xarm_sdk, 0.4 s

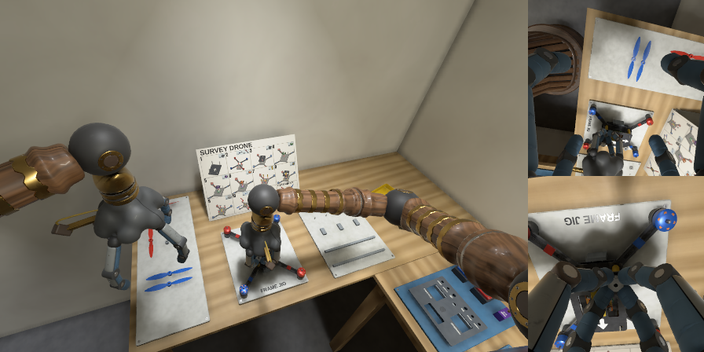R 517 3 87, 0 0 -100, 77 64 0, 15, tips 0 -17 178, 17 0 178, 0 17 178, -17 0 178. L 495 293 320, 0 0 -100, 54 84 0, 150, tips 0 85 179, 85 0 179, 0 -85 179, -85 0 179. Base. Camera 116 170 852, 68 -28 -68, -33 -94 6
right.set_servo_cartesian([516.8, 2.8, 86.6, -179.9, -0.3, 129.8])
right.set_gripper_position(64)
right.move_thumb(0.0, -17.4, 177.5)
right.move_index(17.0, 0.0, 177.9)
right.move_middle(-0.3, 17.0, 178.4)
right.move_ring(-17.5, -0.3, 178.0)
left.set_servo_cartesian([494.7, 293.1, 320.1, 179.9, -0.2, 147.2])
left.set_gripper_position(651)
left.move_thumb(0.0, 84.5, 178.6)
left.move_index(84.7, 0.4, 178.9)
left.move_middle(0.0, -84.6, 178.8)
left.move_ring(-84.7, 0.0, 178.6)
base.move(0.0, 0.0, 0.0)

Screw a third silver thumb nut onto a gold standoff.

right.set_servo_cartesian([516.9, 3.2, 84.9, -179.7, 0.0, 80.7])
right.set_gripper_position(1)
right.move_thumb(0.0, -10.6, 173.9)
right.move_index(6.7, 0.9, 172.3)
right.move_middle(-2.9, 6.0, 172.4)
right.move_ring(-7.8, -0.6, 173.1)
left.set_gripper_position(652)
left.move_thumb(0.0, 84.8, 178.6)
left.move_index(85.1, 0.4, 178.9)
left.move_middle(0.0, -85.0, 178.8)
left.move_ring(-85.0, 0.0, 178.5)
